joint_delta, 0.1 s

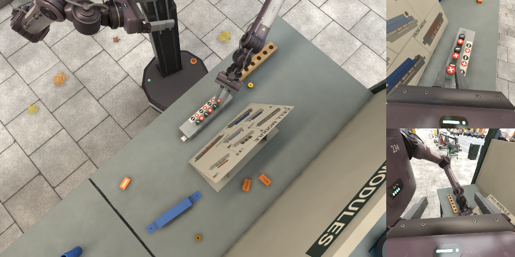R joints 1 61 31 144 -63 43 -111, 306 -103 1369, 3 95 -32, 99 3 16, 110. L joints 54 44 -100 92 -9 -7 -120, 494 40 923, 38 -62 -69, -85 -53 0, 19. Torso joints 913. Base. Camera 808 -242 1976, -23 11 -97, 43 90 0

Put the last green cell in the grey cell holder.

L483481495464518514488481 B500500500
